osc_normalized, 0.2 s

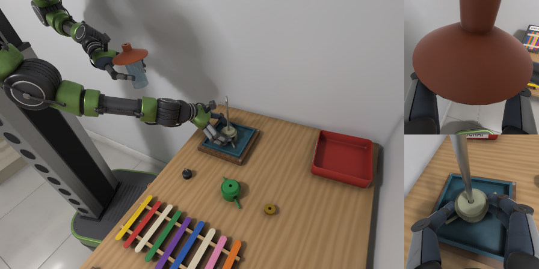R 670 42 44, 77 0 -64, 0 -100 0, 54, tips 0 -36 145, 12 34 147, -12 35 147. L 370 75 266, 92 -10 -38, -11 -99 0, 48, tips 0 33 145, 12 -32 146, -12 -34 146. Base. Camera 786 -539 606, -25 69 -68, 97 23 -13

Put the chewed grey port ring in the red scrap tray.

[0.000, 0.000, 0.000, 0.000, 0.000, 0.000, 0.41, 0.000, 0.084, -0.009, 0.000, -0.063, -0.006, 0.000, -0.068, -0.005, 0.000, 0.000, 0.000, 0.000, 0.000, 0.000, 0.47, 0.000, 0.000, 0.000, 0.000, 0.000, 0.000, 0.000, 0.000, 0.000, 0.000, 0.000, 0.000]
